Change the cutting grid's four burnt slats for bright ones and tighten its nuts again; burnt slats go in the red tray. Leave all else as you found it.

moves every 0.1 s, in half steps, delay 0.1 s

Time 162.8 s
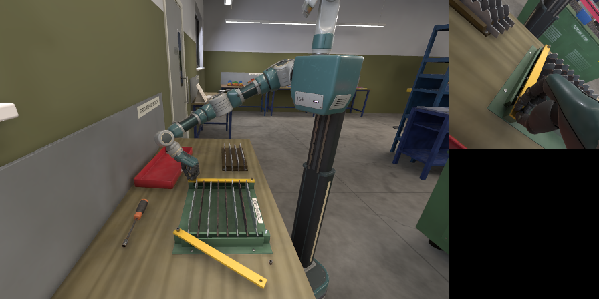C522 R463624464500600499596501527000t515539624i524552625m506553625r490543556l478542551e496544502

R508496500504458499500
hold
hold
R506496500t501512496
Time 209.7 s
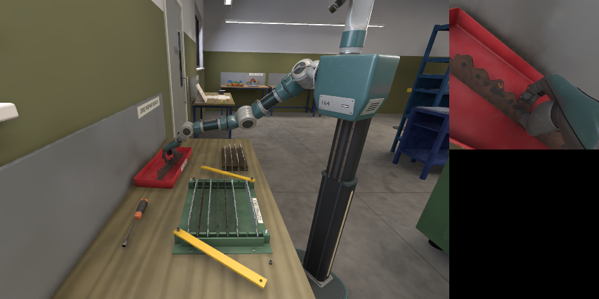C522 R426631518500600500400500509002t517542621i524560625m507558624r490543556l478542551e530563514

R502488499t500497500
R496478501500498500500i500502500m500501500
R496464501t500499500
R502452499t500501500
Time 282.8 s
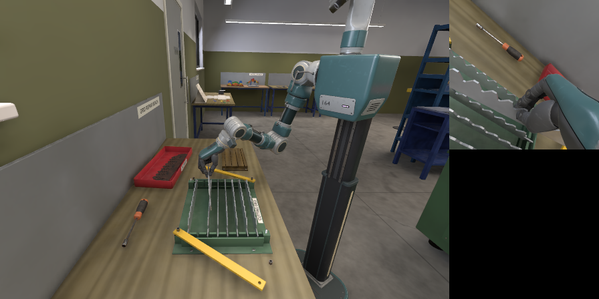C522 R482606436500600500400500498000t515541624i524551626m506552625r490542556l478542551e559587489

R480538439e464486477
R493544471e478492502
R500536494t509548466m497476483r500501500l500500499e491496511
R503520503500502500500e500500506
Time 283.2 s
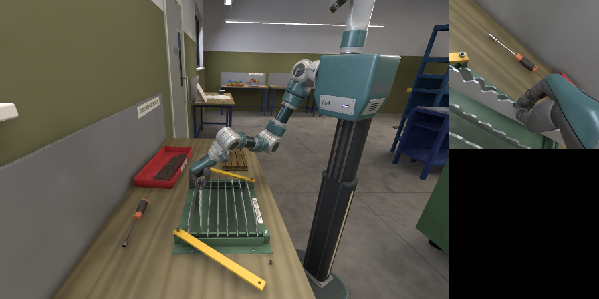C522 R478615424500600500400500498000t515541624i524551626m506552625r490542556l478542551e554585487

R504506501e501500502
R504498499
hold
hold
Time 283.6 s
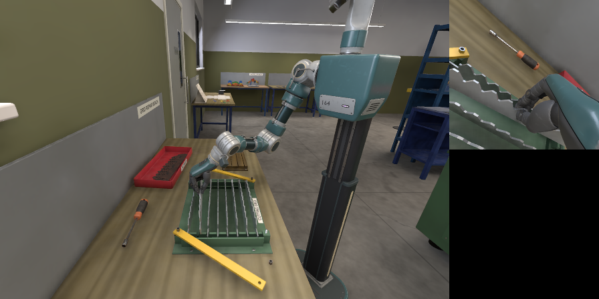C522 R478616424500600500400500499000t515541624i524551626m507552625r490543556l478542551e554585487

hold
R504496501
R507496502
hold
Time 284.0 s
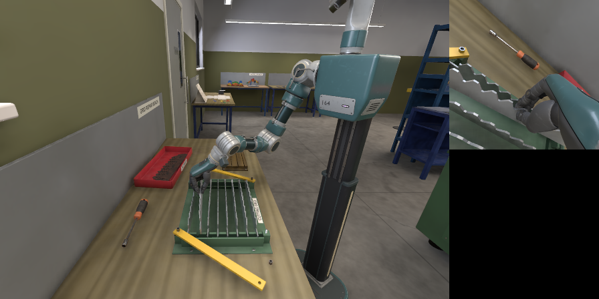C522 R478616425500600500400500499000t515541624i524551626m507552625r490543556l478542551e555586487

hold
hold
R503504497495506506500
R503512497491512511500
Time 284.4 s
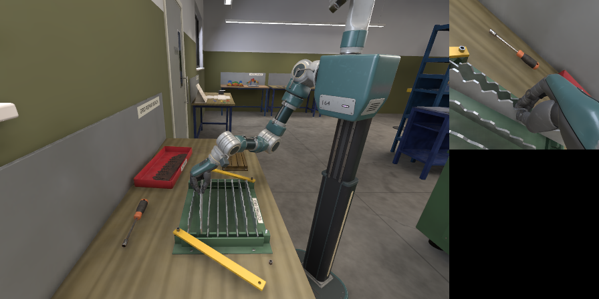C522 R478617425499600499400499500000t515541624i524551626m507552625r490543556l478542551e556586488

R505516496492508509500
R504514499
R502516499
R502518499
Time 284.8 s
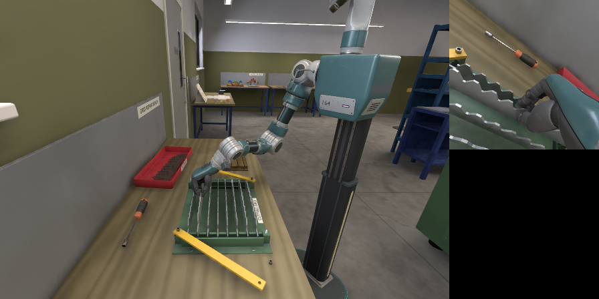C522 R478621424495600496400495504000t515541624i524551626m507552624r490543556l478542551e559587488

R504520499
R504518499501500502500
hold
R502502499
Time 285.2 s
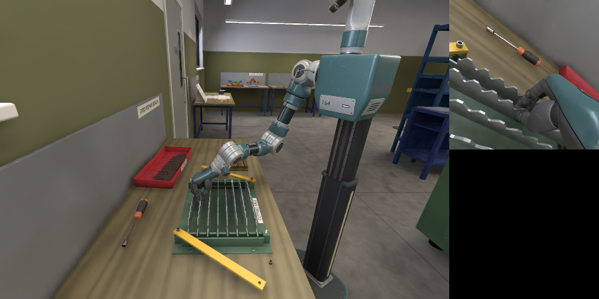C522 R478625424494600496400495504000t515541624i524551626m507552624r490543556l478542551e560588488

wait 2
R502500499t504527487i495485493m498487492
Rt500501500i500499500m500499500
Rt500499500i501501500m499501500
R502500499t500499500i503501500m498502500
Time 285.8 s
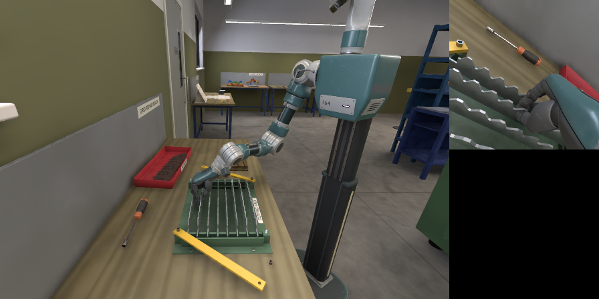C522 R478625424494600496400494504000t515538624i523552626m508553625r490543556l478542551e560588488

Rt500499499i501505501m499502500
R502496499t500500499i501505500m500503500
R502480499501502498500t500496499i501512500m500510501r500499502l501499503
R502458499503500495500t501495500i501514499m500511501r500498506l500499503
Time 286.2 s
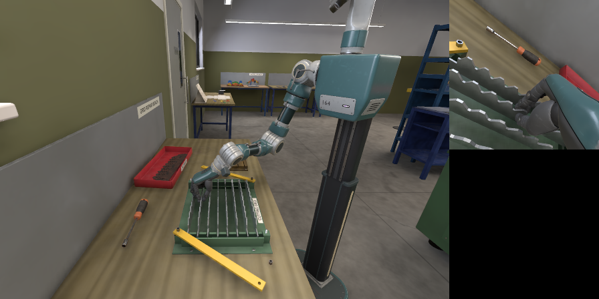C522 R478624424495600496400495504003t515536624i524553626m507555624r490543556l478542551e559587487

R504440507505494494500t501497500i500510499m499510500r500500505l501498506
R505434525506486492500i500501499m499501500r500499503l500499503
R512454563505466494500i499496499m500497500r500500502
R521478600503444497500t500501501i500496500m500496501r500500502l500500502
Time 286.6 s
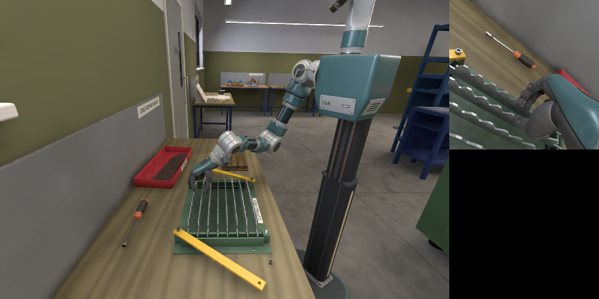C522 R479612428499600499400499496016t515532624i524563626m506564625r490541562l478540556e556586494

R528492621501434498500m500497500r500500502e508458673
R528496623499430498500r500500502e509434679
R527500619499430498500r500500502l501500502e513414669
R526500615499432498500e511398651
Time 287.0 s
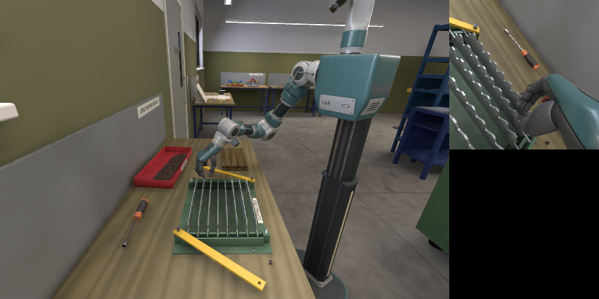C522 R484610454500600500414500449012t515533625i524560626m506560625r490541564l478540558e559573531

R524498601500440500500r500499501
R519496586498452501500r500499501
R513498565499464498500
R509498543499476498500
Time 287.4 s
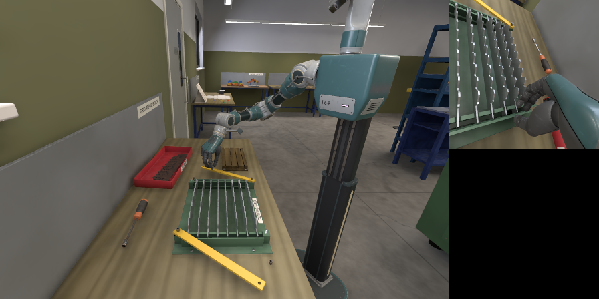C522 R489610474500600500442500419012t515533625i524560626m506560625r490540566l479539559e560554551

R506500521500488500500
hold
hold
R501498498500500500500
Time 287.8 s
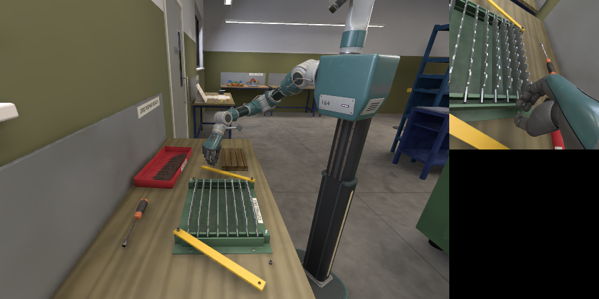C522 R489610478500600500449500414012t515533625i524560626m506560625r490540566l479539559e560551553

hold
hold
B500494499
B501485499
